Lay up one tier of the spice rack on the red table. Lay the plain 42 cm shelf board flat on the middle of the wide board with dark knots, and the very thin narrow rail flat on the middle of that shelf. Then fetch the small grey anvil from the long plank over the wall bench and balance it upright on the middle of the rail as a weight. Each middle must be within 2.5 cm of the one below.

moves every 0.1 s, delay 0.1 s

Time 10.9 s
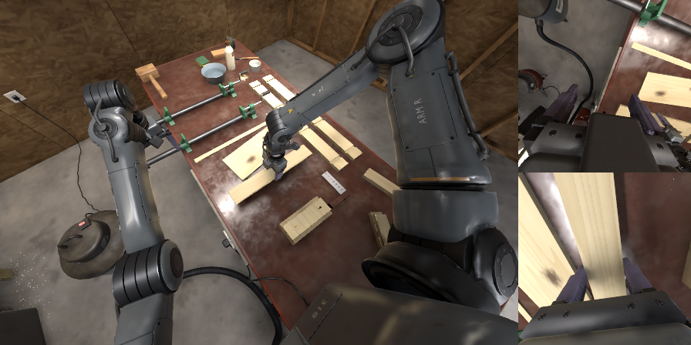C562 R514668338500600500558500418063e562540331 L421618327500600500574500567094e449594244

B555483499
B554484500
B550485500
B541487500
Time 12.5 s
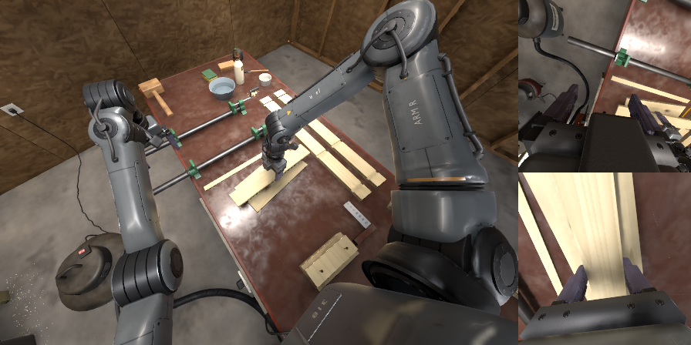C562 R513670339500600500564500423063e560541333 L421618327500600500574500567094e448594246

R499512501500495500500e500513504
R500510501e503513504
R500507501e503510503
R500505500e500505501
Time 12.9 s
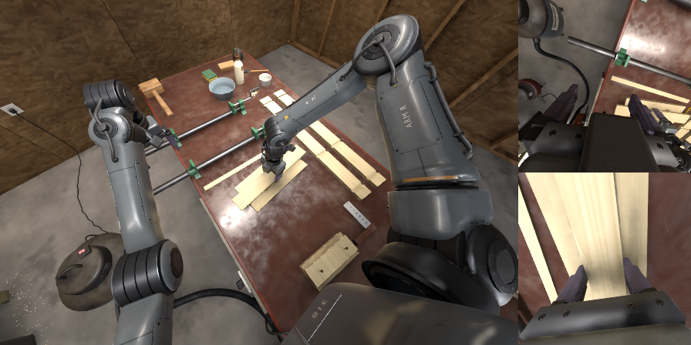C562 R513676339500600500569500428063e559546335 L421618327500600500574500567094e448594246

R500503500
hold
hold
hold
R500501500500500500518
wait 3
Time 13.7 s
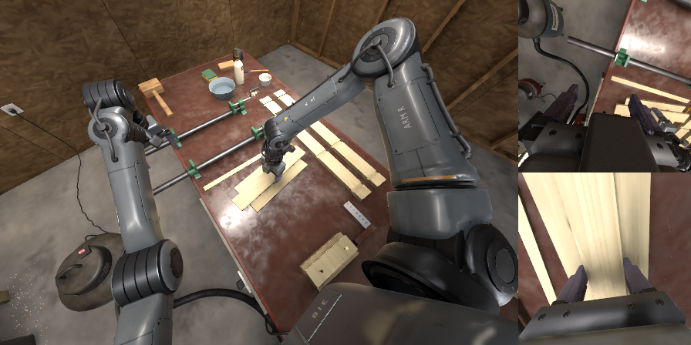C562 R513676339500600500569500428063e559547335 L421618327500600500574500567094e448594246

hold
hold
R500493500
R500483500
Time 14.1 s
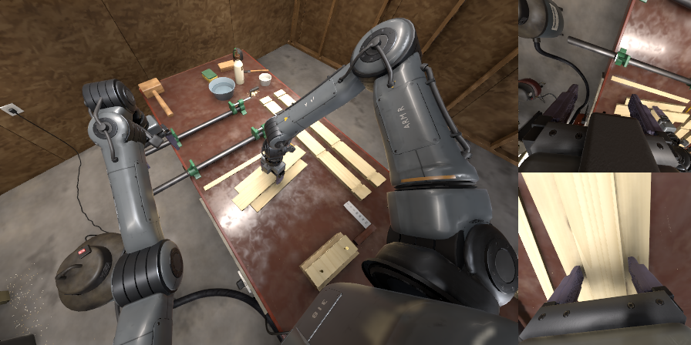C562 R513677339500600500569500428081e559547335 L421618327500600500574500567094e448594246

R501477500
R500477500
R500484500
R500493500
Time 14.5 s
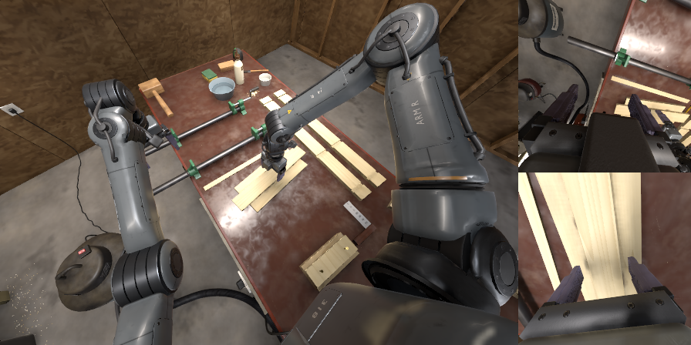C562 R513668339500600500569500428081e562542334 L421618327500600500574500567094e448594246

hold
hold
hold
B508503500
B521508500
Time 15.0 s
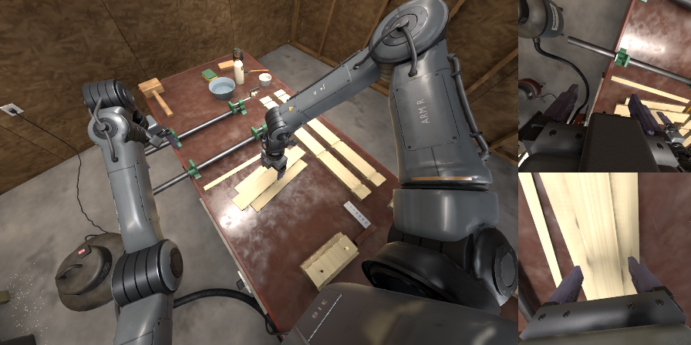C562 R513666339500600500569500428081e563540333 L421618327500600500574500567094e448594246

B535514500
B545517501
B550519501
B549518500
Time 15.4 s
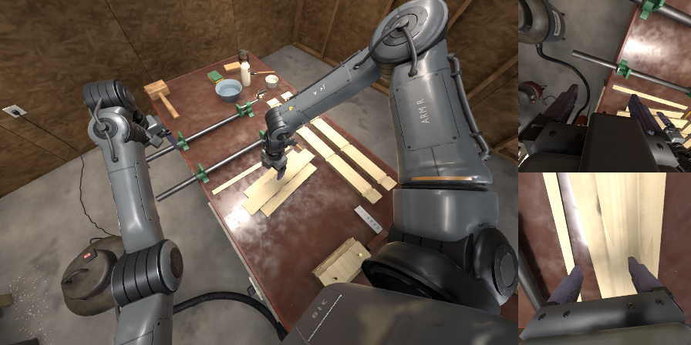C562 R513666339500600500569500428081e563540333 L421618327500600500574500567094e448594246

B542515500
B531511500
B516506500
hold
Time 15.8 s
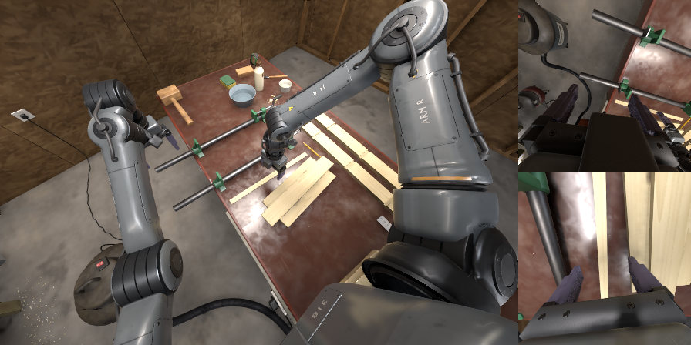C562 R513666339500600500569500428081e563541333 L420617327500600500574500567094e448594246

hold
hold
hold
hold
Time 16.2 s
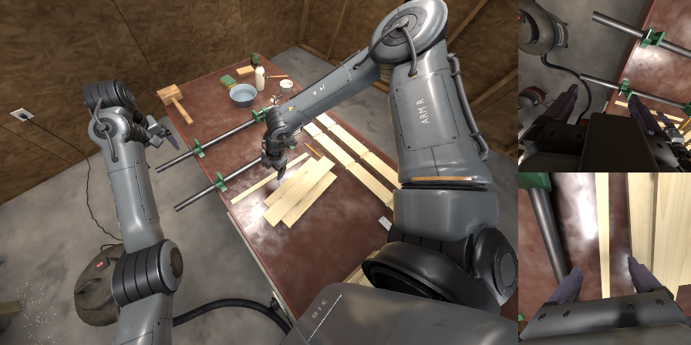C562 R513666339500600500569500428081e563540333 L421618327500600500574500567094e448594246

hold
R501510500500504500460
R501520500500508500460
R501526500500510500460
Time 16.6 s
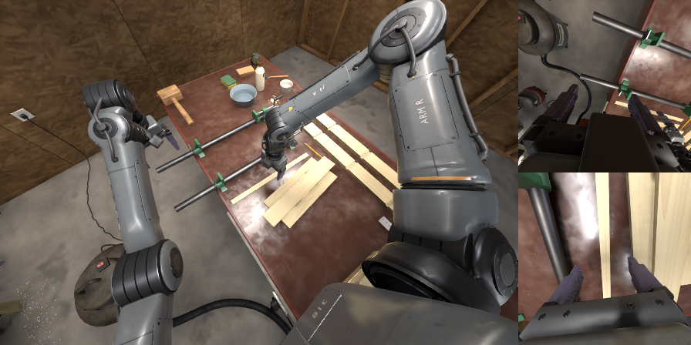C562 R513668339500600500567500426081e563542334 L421618327500600500574500567094e448594246

R501527500500509500500e486514503
R501522500500506500500e477504499
R500515500500502500469e477497497
R500507501e487498498
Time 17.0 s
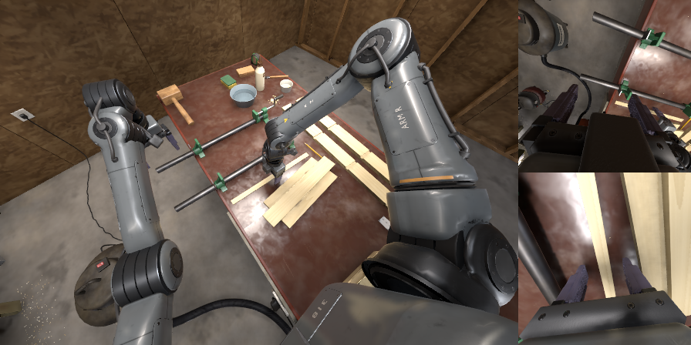C562 R514679339500600499557499418056e556547335 L421618327500600500574500567094e448594246

hold
hold
R500500500500500500460
hold
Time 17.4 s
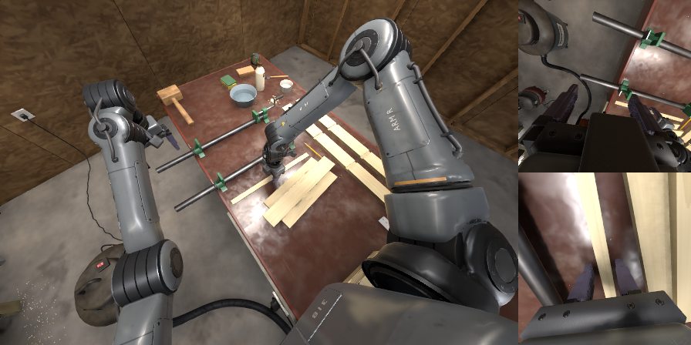C562 R514681339500600499557499418040e553547334 L421618327500600500574500567094e448594246

hold
hold
R500498500
R500492500e508496500
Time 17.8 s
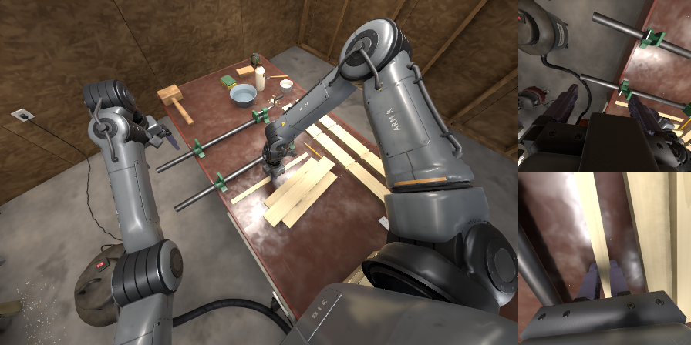C562 R514681339500600499557499418021e553547334 L421618327500600500574500567094e448594246

R500484500e517496501
R500475500
R500469500e520485497
R500472500e521490498
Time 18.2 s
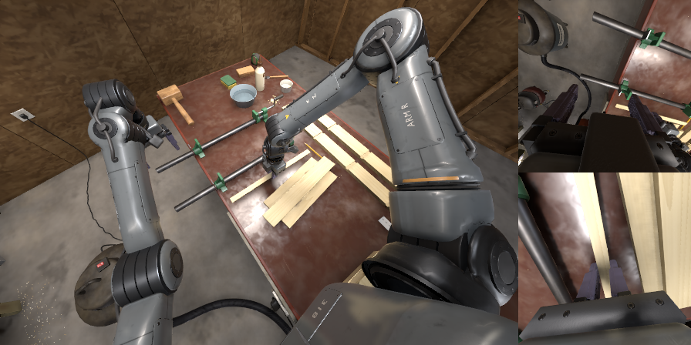C562 R514672339500600500557500418021e558544334 L421618327500600500574500567094e448594246

R500479500500500500500
R499489500
R500497500
hold
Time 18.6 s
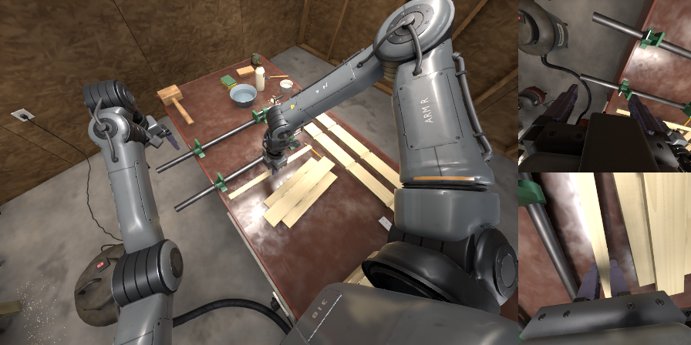C562 R514664339500600500557500418021e565540333 L421618327500600500574500567094e448594246

hold
R512500494500498500500
R524499488500495500500
R535499482500493500500
R541499479500492500500
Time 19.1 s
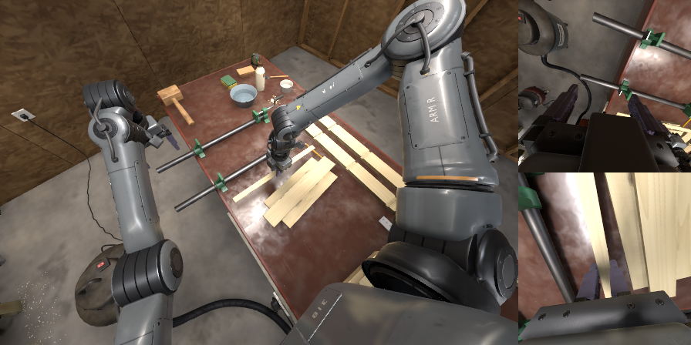C562 R519664336500600500560500420021e569539333 L420618327500600500574500567094e448594246

R543499478500493500500
R542502478500495500500
R536512481500497500500
R527521485
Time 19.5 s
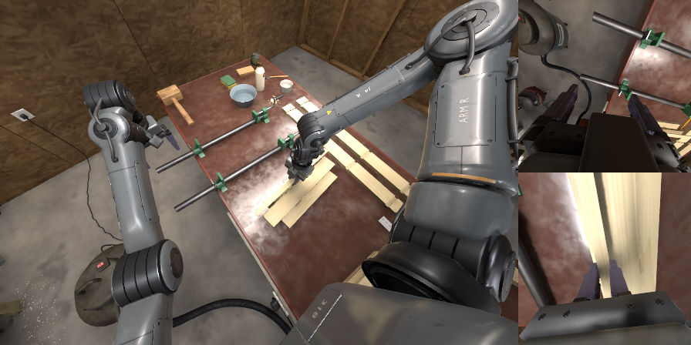C562 R538664327499600500568500427021e588539329 L421618327500600500574500567094e448594246

R515521492
R505517498
R501510500
hold
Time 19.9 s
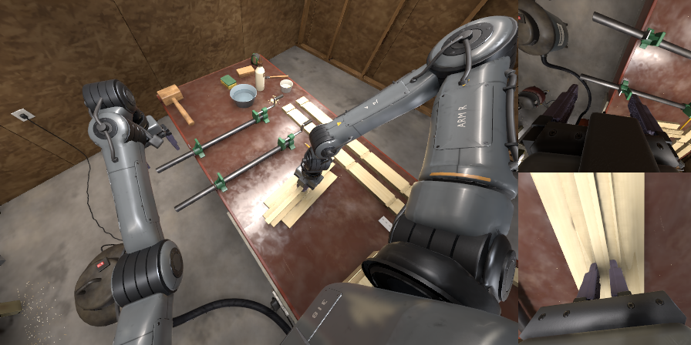C562 R545673323500600500569500427021e592545330 L421618327500600500574500567094e448594246

hold
R499500500500500500524
hold
hold
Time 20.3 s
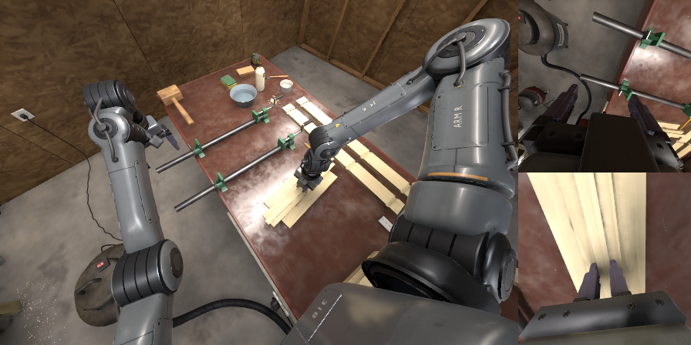C562 R545674322500600500569500427021e592546330 L421618327500600500574500567094e448594246

hold
hold
hold
R500497501
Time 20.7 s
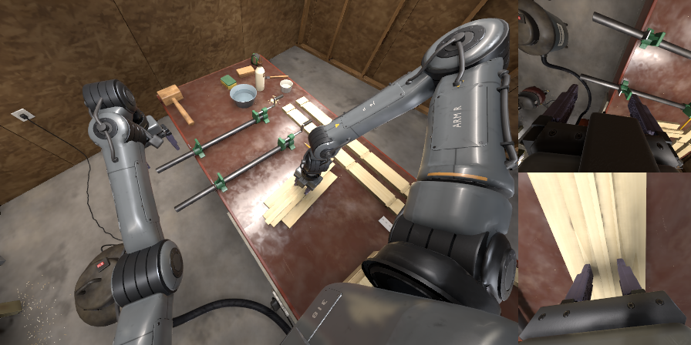C562 R545674323500600500569500427045e592546330 L421618327500600500574500567094e448594246

R500484501
R500470500
R501457500
R500449502e519469478
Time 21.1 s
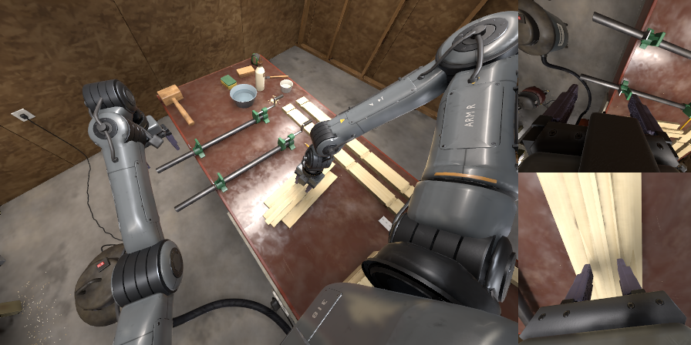C562 R545667323499600500569500427045e595542328 L421618327500600500574500567094e448594246

R499446503
R500448505
R500458505
R499469504
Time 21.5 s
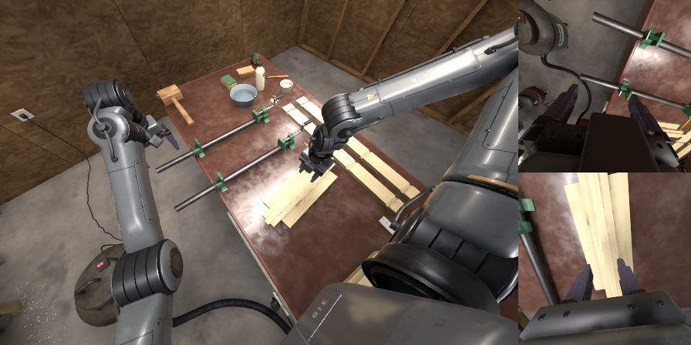C562 R545643324499600500569501427045e604529317 L421618327500600500574500567094e448594246

R499483503
hold
hold
hold
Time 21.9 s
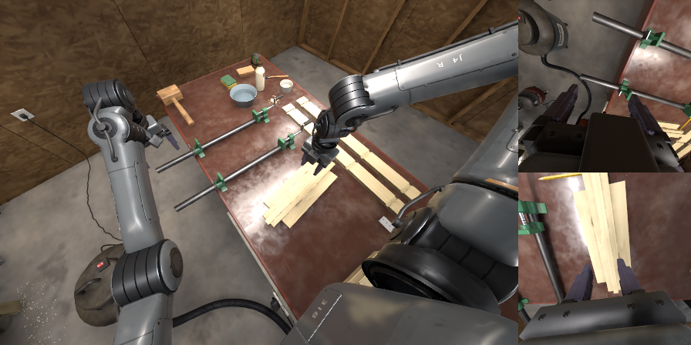C562 R545635325500600500569500427045e606524313 L421618327500600500574500567094e448594246

hold
L497501499500499500500
L490502496500496500500
L481505491501491500500
L471507486501487501500
